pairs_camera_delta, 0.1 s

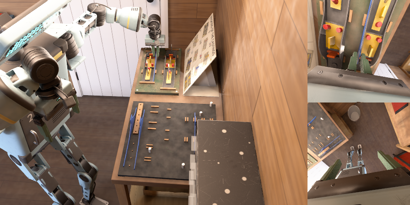R -261 58 861, 5 71 70, -47 64 -61, 110. L 13 -285 1773, 5 71 70, -99 -3 10, 12. Base. Camera 1124, -5 -71 -70

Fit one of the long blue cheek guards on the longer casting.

R: position x=+0 y=+0 z=+0 | L: position x=-1 y=-11 z=-11 | base forward=+0 left=+0 turn_left=+0.0
